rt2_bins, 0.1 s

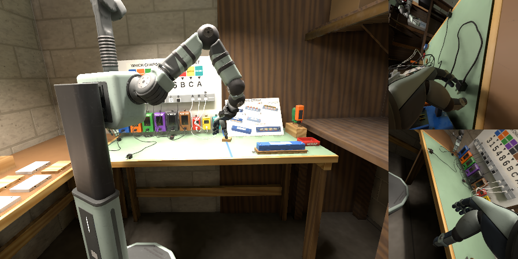R 332 -377 176, 0 0 -100, 43 90 0, 76, tips 13 -5 104, 18 83 105, 3 84 105, -10 84 102. L 387 545 51, 31 2 -95, -6 100 0, 38, tips 13 -14 104, 20 -65 106, 5 -64 105, -8 -34 55. Base. Camera -497 -771 447, 81 53 -25, 54 -84 -5

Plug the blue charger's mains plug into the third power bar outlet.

0 128 128 128 128 128 128 14 128 128 128 128 128 128 128 128 128 128 128 128 128 128 128 128 128 128 136 128 128 128 128 128 128 128 128 128 128 128 128 128 128 128
